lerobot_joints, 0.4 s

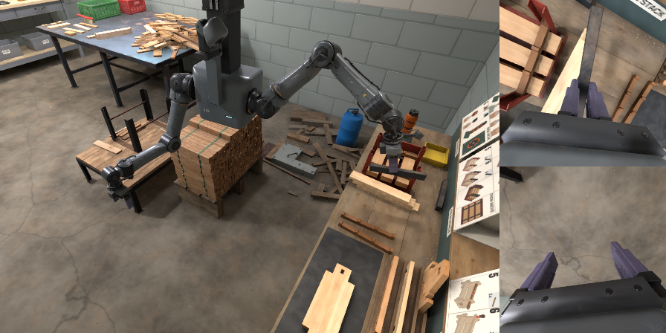R joints 20 4 12 76 0 -96 -13, 536 -358 604, 0 0 -100, 0 100 0, 94. L joints 10 145 -71 89 -31 36 -1, 110 835 1026, 0 33 -94, 99 15 6, 18. Torso joints 270. Base. Camera 1106 679 1746, -67 -33 -66, -45 89 2
{"right_j1.pos": 19.7, "right_j2.pos": 4.3, "right_j3.pos": 11.8, "right_j4.pos": 75.9, "right_j5.pos": 0.0, "right_j6.pos": -96.0, "right_j7.pos": -12.5, "right_grip.pos": 100, "left_j1.pos": 9.9, "left_j2.pos": 145.4, "left_j3.pos": -70.8, "left_j4.pos": 89.1, "left_j5.pos": -30.8, "left_j6.pos": 35.7, "left_j7.pos": -1.1, "left_grip.pos": 19, "t1.pos": 270.0, "forward.pos": 0.0, "left.pos": 0.0, "turn_left.pos": 0.0}

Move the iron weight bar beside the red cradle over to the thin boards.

{"right_j1.pos": 19.7, "right_j2.pos": 4.2, "right_j3.pos": 11.8, "right_j4.pos": 75.8, "right_j5.pos": 0.0, "right_j6.pos": -96.0, "right_j7.pos": -12.5, "right_grip.pos": 100, "left_j1.pos": 15.1, "left_j2.pos": 139.0, "left_j3.pos": -65.3, "left_j4.pos": 94.6, "left_j5.pos": -38.2, "left_j6.pos": 26.6, "left_j7.pos": -12.5, "left_grip.pos": 0, "t1.pos": 270.2, "forward.pos": -0.1, "left.pos": 0.0, "turn_left.pos": 0.0}
